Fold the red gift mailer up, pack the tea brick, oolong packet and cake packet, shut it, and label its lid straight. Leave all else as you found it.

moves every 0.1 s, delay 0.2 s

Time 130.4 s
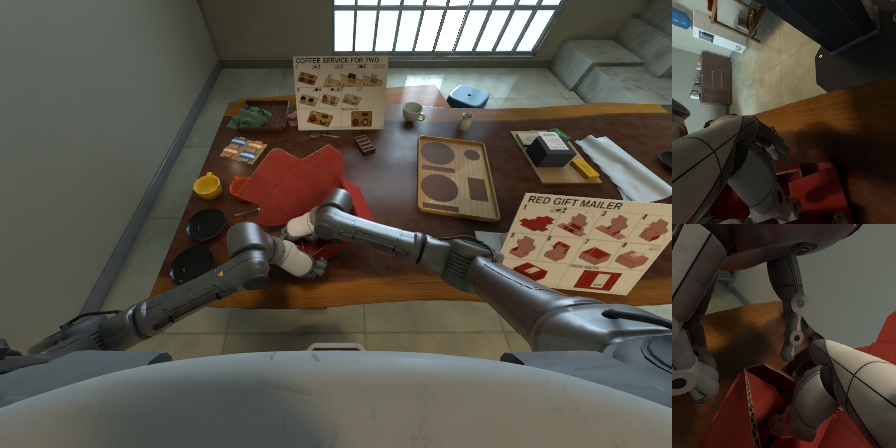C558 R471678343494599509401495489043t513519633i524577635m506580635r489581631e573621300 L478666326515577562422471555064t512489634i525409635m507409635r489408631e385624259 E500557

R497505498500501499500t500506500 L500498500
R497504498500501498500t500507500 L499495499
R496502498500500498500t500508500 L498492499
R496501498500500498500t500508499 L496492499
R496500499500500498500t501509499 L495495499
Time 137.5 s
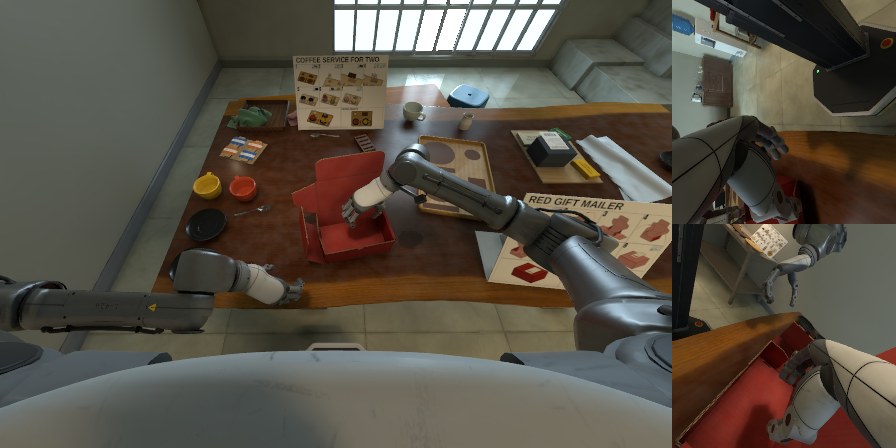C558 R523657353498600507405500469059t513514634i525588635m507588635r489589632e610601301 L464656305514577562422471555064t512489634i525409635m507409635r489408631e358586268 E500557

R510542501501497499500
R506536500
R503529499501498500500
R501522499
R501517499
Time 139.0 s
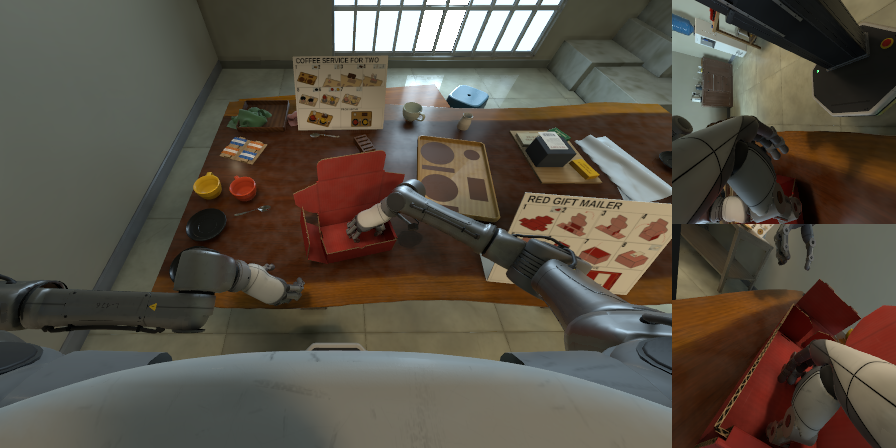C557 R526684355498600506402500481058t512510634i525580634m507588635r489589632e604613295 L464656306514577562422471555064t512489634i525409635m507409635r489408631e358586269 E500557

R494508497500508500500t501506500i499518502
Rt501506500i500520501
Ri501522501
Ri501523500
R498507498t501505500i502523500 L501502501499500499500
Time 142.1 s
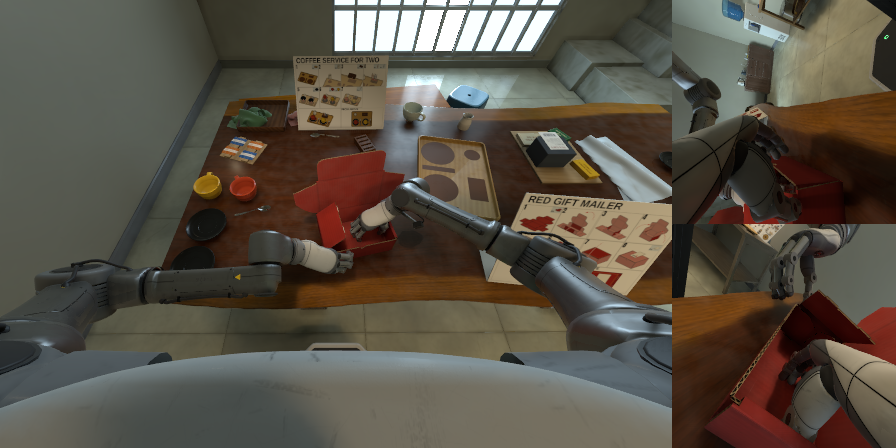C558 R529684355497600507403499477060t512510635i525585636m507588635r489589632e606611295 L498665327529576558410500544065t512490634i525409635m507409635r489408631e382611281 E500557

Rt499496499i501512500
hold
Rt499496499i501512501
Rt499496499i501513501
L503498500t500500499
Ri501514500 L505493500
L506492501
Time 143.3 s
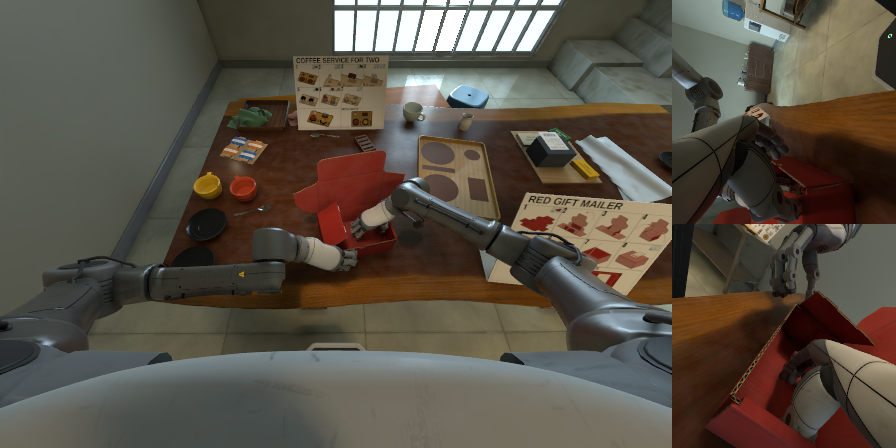C558 R529684355498600507403499477057t513514634i525586635m507588635r489589632e606611295 L501663328528576558410500544065t512490633i525409635m507409635r489408631e385611283 E500557

Rt499493499 L503505501t500497501
Ri502518499
Lt501494501
Ri502519499
Rt499492499i502519500 Lt501493500
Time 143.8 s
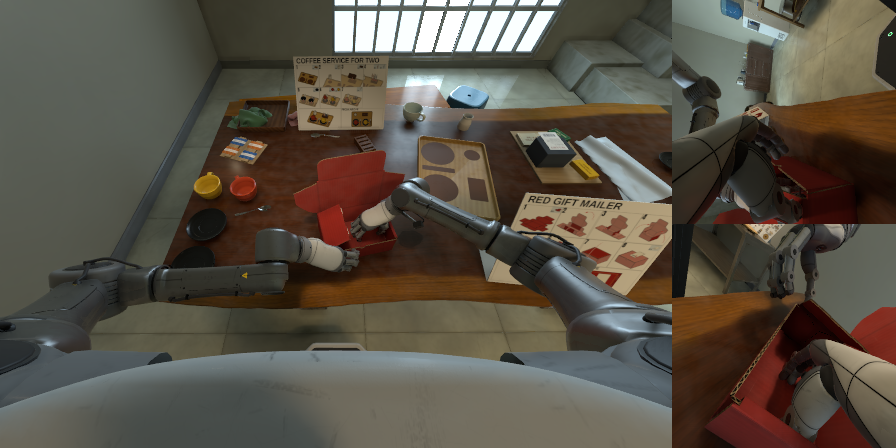C557 R530684356498600507403499477057t513514634i525586635m507588635r489589632e606612296 L502663328528576559410499544067t512492634i525409635m507409635r489408631e386613283 E500557

hold
Ri502519500 L502507501t501493500
Ri502520500 L503509501
L503511501t501492500
L503512502t502490500
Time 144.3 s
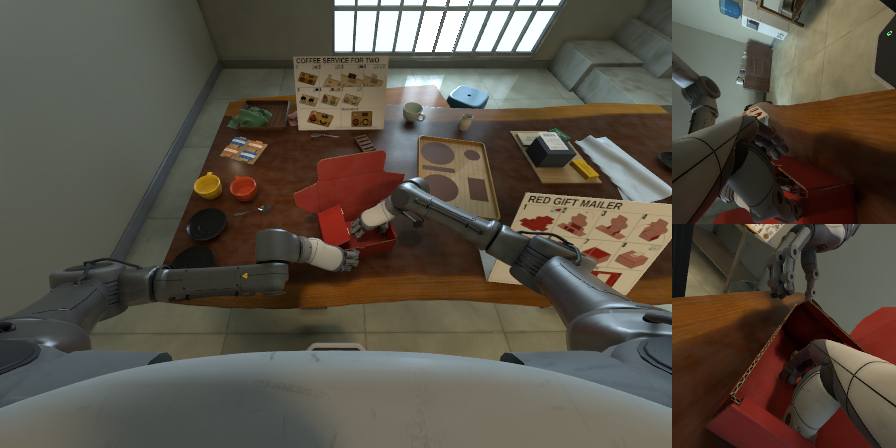C557 R530684356498600507403500477058t512513634i525586635m507588635r489589632e606611296 L502664328527575560410498544067t512492634i525409635m507409635r489408631e386613283 E500557

Ri502521499 L503513502
L503514503t502488501
Rt499494499i502521499 L504514503t502486501
L504514503t502485501
Rt499495499i502516499 L504513504t503484501
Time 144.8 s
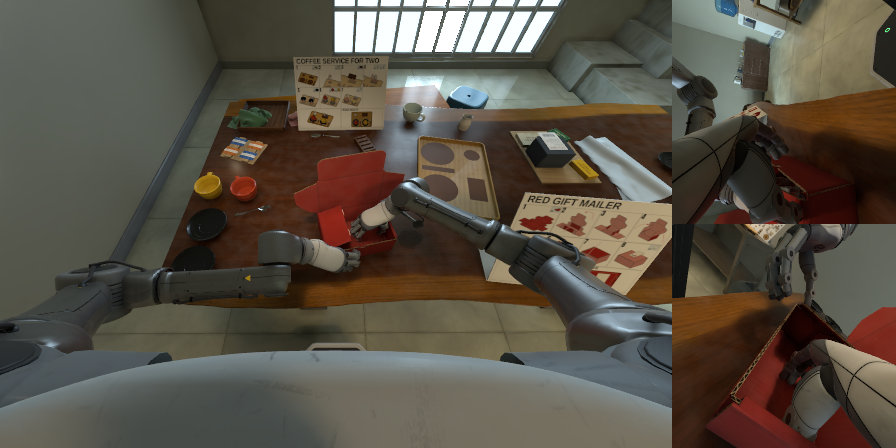C557 R530684356498600507403499477059t512513634i525588635m507588635r489589632e606612296 L503664328526575561410496543069t511494633i525409635m507409635r489408631e387615283 E500557

Rt499495499i502514499 Lt503482501
L502513503t503482500
Ri502512499 Lt503483500
Rt499494499i502510500 Lt503483499
Ri501508500 Lt501493500
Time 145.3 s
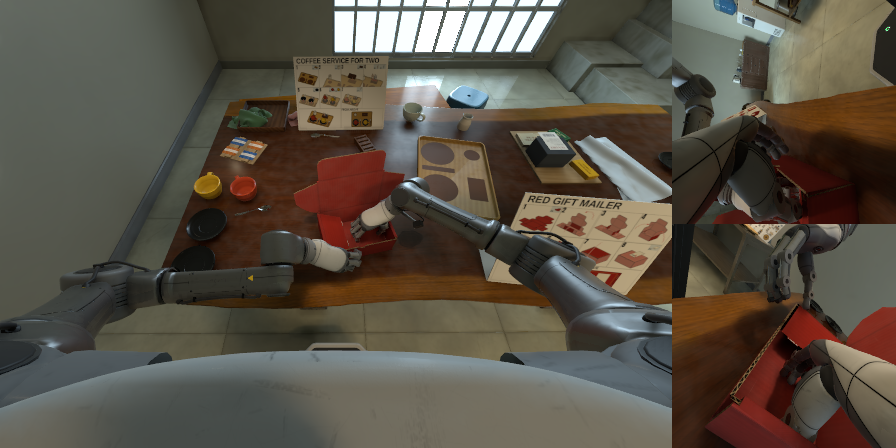C557 R530684356498600507403499477060t513515633i525594636m507588635r489589632e606611296 L504665329526575561410496543066t512492634i525409635m507409635r489408631e388615283 E500557

Ri501507500 Lt500501500
Rt499494499i501506500 Lt499504500
Ri500505500 Lt499506500
Ri500504500 Lt499508500
Ri500503500 Lt499509500
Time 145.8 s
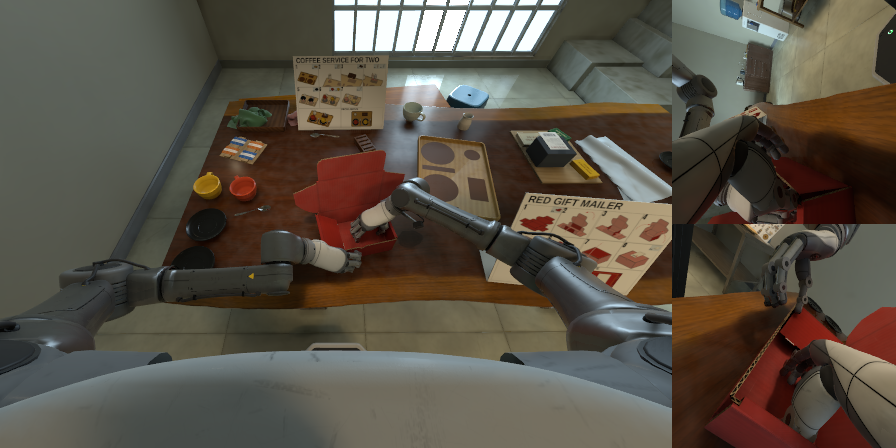C558 R529684355498600507403499477060t513515633i526594636m507588635r489589632e606611295 L504667328528576559410499544054t514479634i525409635m507409635r489408631e388614283 E500557

Ri500502500 Lt498510500
Ri500501500 Lt498511500
Ri500499500 Lt498512500
Ri500498501 Lt498513500
Ri500497501 Lt498513500
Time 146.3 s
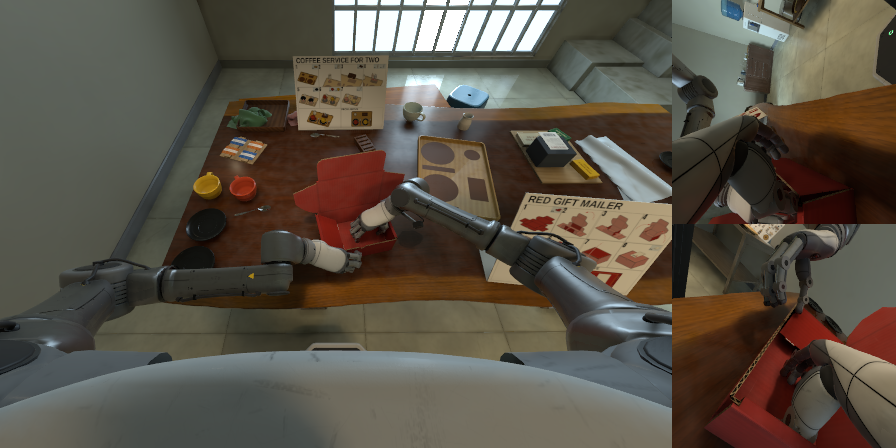C558 R529684355498600506403499477060t513515633i525594635m507588635r489589632e606611295 L505667328529576559411500545057t513482634i525409635m507409635r489408631e388614283 E500557

Rt499496500i500496501 Lt498513499
Ri500495501 Lt498513499
Ri500494501 Lt498513499
R507498500501500501500 Lt498513499
R509479500500499504500t499496499i500493500 Lt498513499
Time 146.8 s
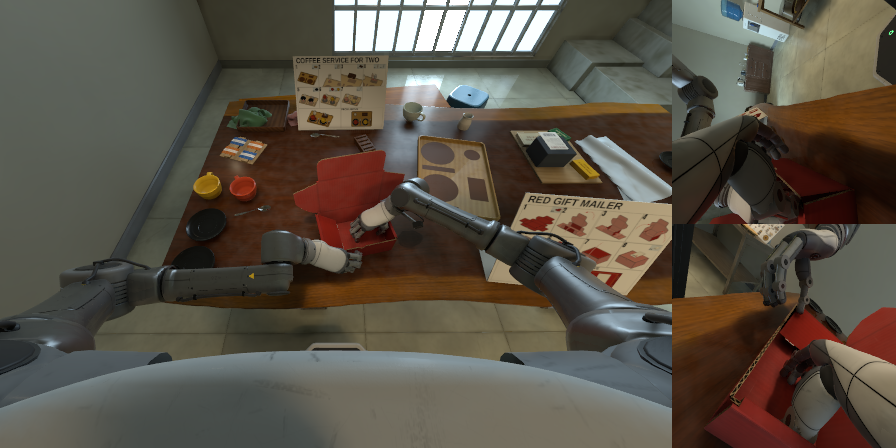C558 R529684355497600506403499477061t513514633i525593636m507588635r489589632e606612295 L505667328529576559411500545061t513486634i525409635m507409635r489408631e388614284 E500557

R508459502500499507500 Lt498513499
R506450501500499507500i500500499 Lt498513500
R500451499t499494500
R491453498t499493500i500502500
R478462495499500500500t499493500 Lt498513499
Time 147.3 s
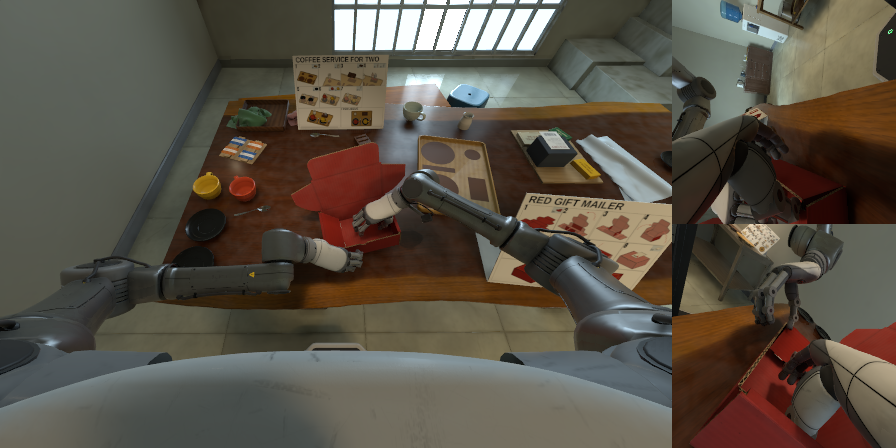C558 R530671354490599507403492476054t513517633i525586636m507588635r489589632e612607293 L505666328530575559411499546064t512489634i525409635m507409635r489408631e388614284 E500557

R464475490500500498500t499493499
R455488486500500497500t500499501 Lt500503499
R455495486501500496500t500502501 Lt501492500
R459499487501500496500 Lt502489501
R461501488501500496500 Lt502488501
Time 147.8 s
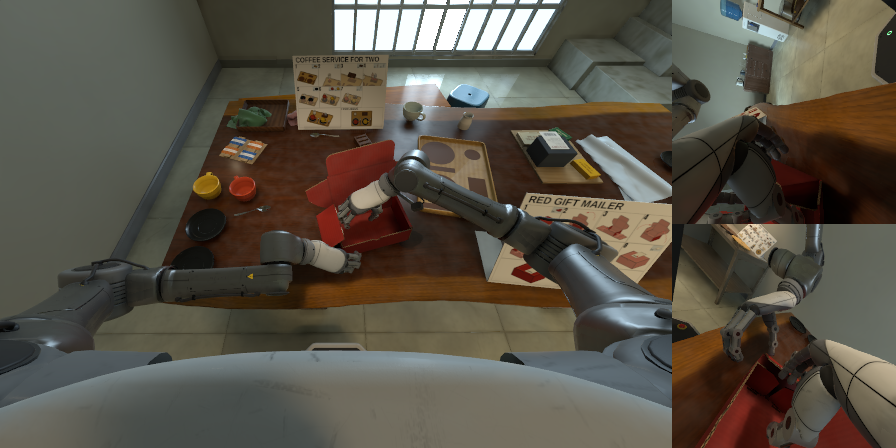C558 R516655350493599507403495476062t512510633i525588636m507588635r489589632e609605299 L504668328529576558411499545076t510501633i525409635m507409635r489408631e387614282 E500557

R464504490501500495500t500501500 Lt502490500
R468507492502501494500i500502500 Lt501493500
R477514494502501496500i500503500 Lt501495500
R488524496501500498500
R497527498i500501500 Lt500502500
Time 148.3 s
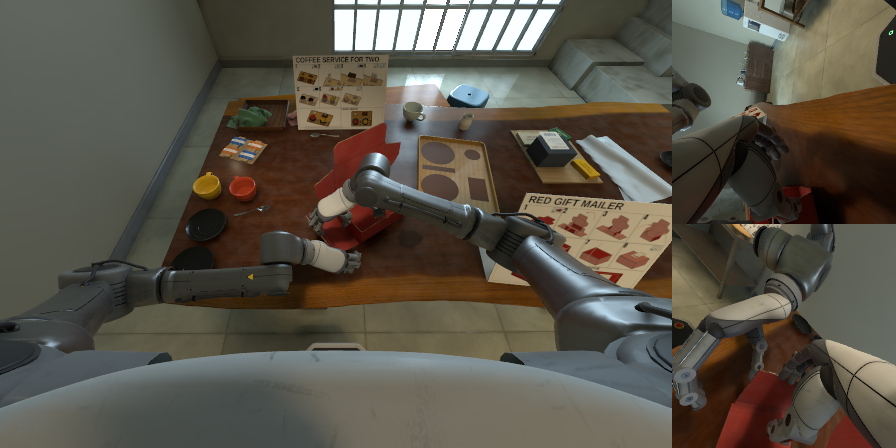C558 R496657345503600509403505477059t512513634i525587636m507588635r489589632e593608305 L504668327528576558410500544063t512488634i525409635m507409635r489408631e388614282 E500557

R501523498500500503500i500499500
R501518499500500504500 Lt499503500
R502518499500500504500
R501514499
Lt500501500
